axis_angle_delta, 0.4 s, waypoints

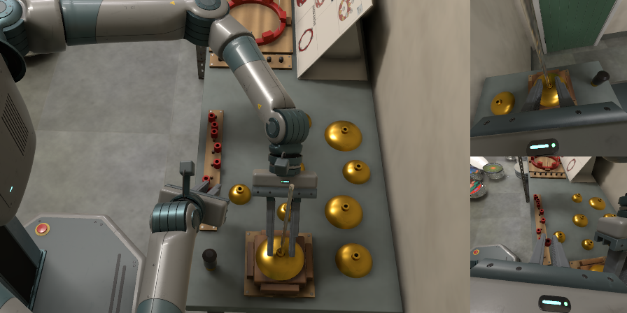R 507 17 108, 17 69 -71, 97 -25 0, 16. L 660 -109 79, -1 -71 -71, -100 1 0, 33. Base. Camera 581 -588 1134, -2 56 -83, 100 3 0

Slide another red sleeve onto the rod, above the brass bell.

right position: 3.6 -6.4 8.2; rotation: -0.05 0.02 -1.00 7.1; gripper: 1.1
left position: 4.8 13.4 1.2; rotation: 0.01 0.00 1.00 20.7
base: 0.0 0.0 0.0
